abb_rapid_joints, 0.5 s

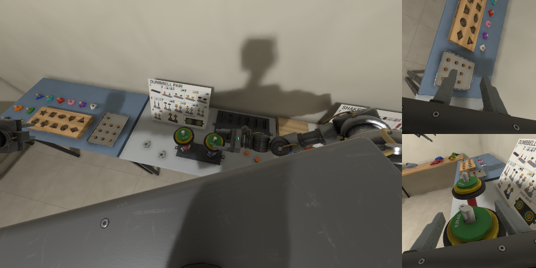R joints 40 57 -109 110 28 12 -138, 387 -165 244, 44 87 -22, 89 -45 0, 84. L joints 78 84 -92 107 -40 -31 -4, 536 593 388, 65 21 -73, 75 -32 58, 40. Torso joints 929. Base. Head -14 62. Camera 114 -15 860, 46 -11 -88, -24 -97 0
T_ROB_R: MoveAbsJ [40.1,57.4,-109.0,109.5,27.8,12.4,-138.0], vmax, fine, tool0;
T_ROB_R: g_MoveTo 84.3;
T_ROB_L: MoveAbsJ [78.4,84.1,-91.8,107.3,-40.3,-30.8,-3.7], vmax, fine, tool0;
T_ROB_L: g_MoveTo 40.0;
Set_torso [929.4];
Set_base [0.0,0.0,0.0];
Set_head [-13.8,61.9];

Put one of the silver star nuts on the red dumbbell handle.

T_ROB_R: MoveAbsJ [54.8,73.2,-108.8,127.5,14.4,-8.6,-133.7], vmax, fine, tool0;
T_ROB_L: MoveAbsJ [76.8,83.1,-91.7,107.3,-38.9,-16.7,-20.0], vmax, fine, tool0;
Set_base [0.1,0.0,0.0];
